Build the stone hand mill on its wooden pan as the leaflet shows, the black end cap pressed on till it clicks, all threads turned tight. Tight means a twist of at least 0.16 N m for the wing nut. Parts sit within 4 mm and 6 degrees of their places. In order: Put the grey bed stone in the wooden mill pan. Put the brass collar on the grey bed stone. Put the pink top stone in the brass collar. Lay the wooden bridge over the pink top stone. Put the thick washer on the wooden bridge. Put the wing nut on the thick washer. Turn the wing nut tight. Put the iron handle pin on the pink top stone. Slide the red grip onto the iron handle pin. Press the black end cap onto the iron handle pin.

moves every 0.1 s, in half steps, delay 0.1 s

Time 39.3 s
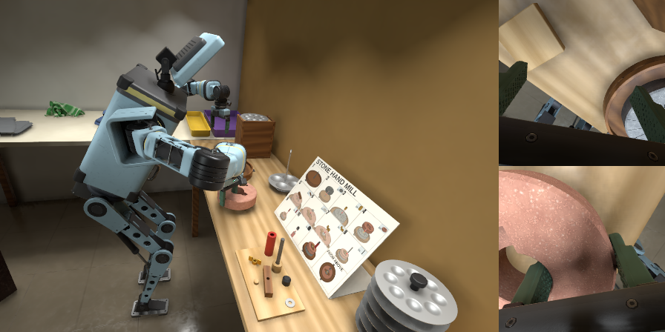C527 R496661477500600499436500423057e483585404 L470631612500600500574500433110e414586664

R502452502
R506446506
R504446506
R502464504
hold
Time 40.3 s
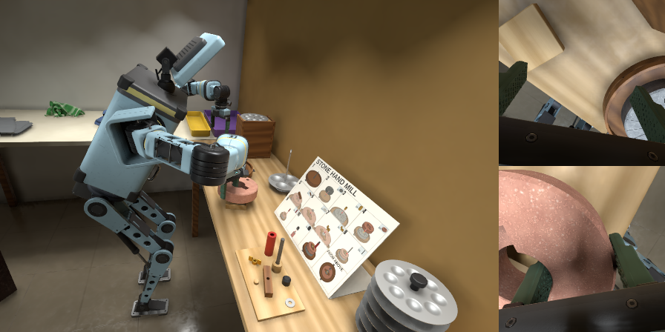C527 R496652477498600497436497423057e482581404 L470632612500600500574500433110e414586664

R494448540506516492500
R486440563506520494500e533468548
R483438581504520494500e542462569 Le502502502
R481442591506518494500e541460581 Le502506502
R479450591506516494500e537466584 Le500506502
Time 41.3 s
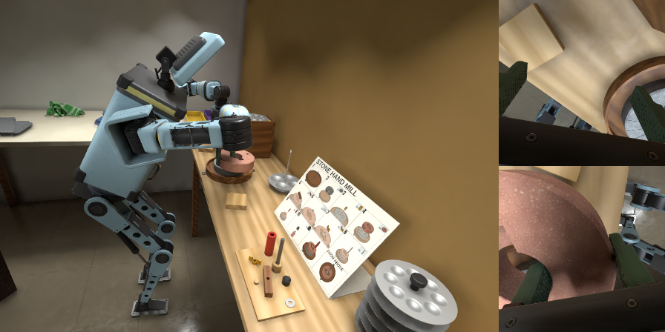C527 R488633514498600498415497447057e498568439 L470632612499600500574501433110e415587664

R478464597504514492500e500472598
R478466597504516492500e494476600
R478468597504518492500e488478597
R478474599506520492500e482480597
R481490585504518492500e481488585
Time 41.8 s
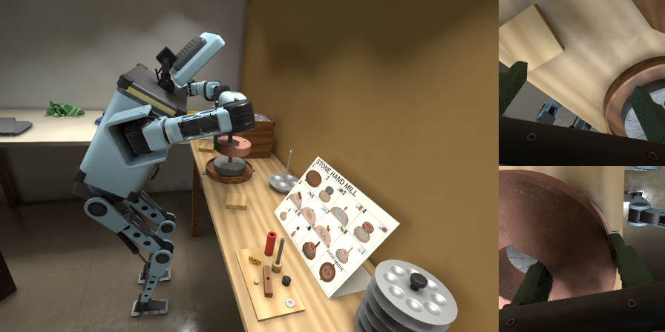C527 R482626540498600498408498460057e498563466 L470632612500600500574500433110e415587664

R486512559504514492500e486500561
R494532532504508492500e494510536
R501544510e499514520
R504546498e501516510
R502538496e502514508 Le500496500
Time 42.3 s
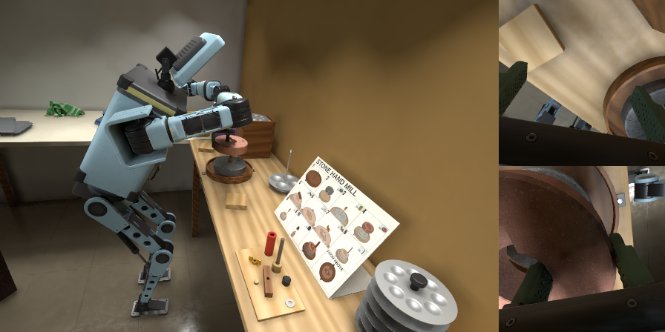C527 R478634555498600500404498471057e497567481 L470632612500600500574500433110e415587664

R502522498e500506506
R500502500e498496504
Re496488504
Re496486504
R502486498e496486502
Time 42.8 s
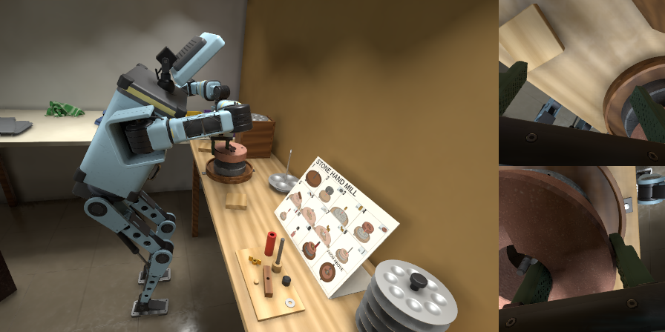C527 R479642555499600500404498471057e498571482 L470632612500600500574500433110e414586664

R502488498503500490500e496486502
Re496486506
Re496486506
R502488502e496488504
R504500502503500490500e496492508
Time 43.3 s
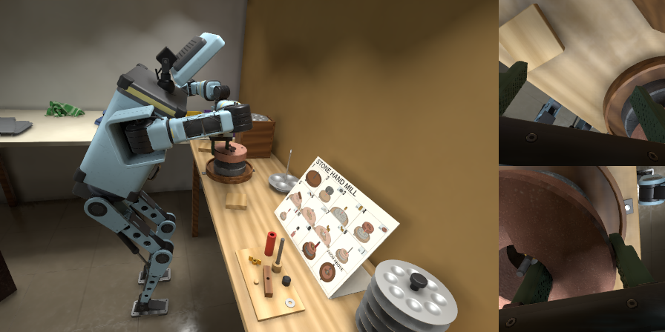C527 R479642554500600499404499470057e498571482 L470632612500600500574500433110e414586664

R506514502e498500508
R504524500e500508508
R502524500e500506508
R502516500502500494500e500506504
R500506500e498500506
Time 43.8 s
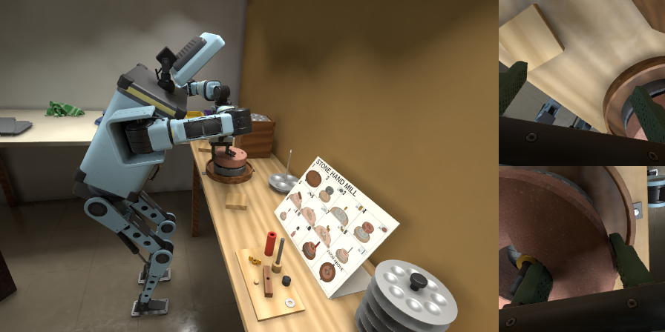C527 R479650554500600499404500470057e498574483 L470632612500600500574500433110e414586664

Re498492502
R500502500500500502510e498490502
R500502500500500502508
hold
hold
